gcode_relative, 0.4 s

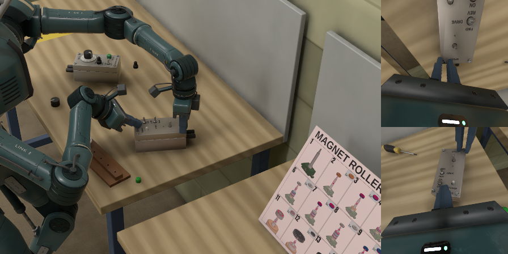R 432 80 82, 64 40 -66, 53 -85 0, 0. L 570 81 79, 0 0 -100, 5 100 0, 13. Base. Camera 687 -1362 1247, -5 78 -63, 100 8 2

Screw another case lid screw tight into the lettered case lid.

T1 G91 G1 X0.0 Y0.0 Z0.0 A0.0 B0.0 C0.0 S0.5
T2 G91 G1 X-0.9 Y-0.2 Z-0.7 A0.1 B-0.1 C47.5 S12.6
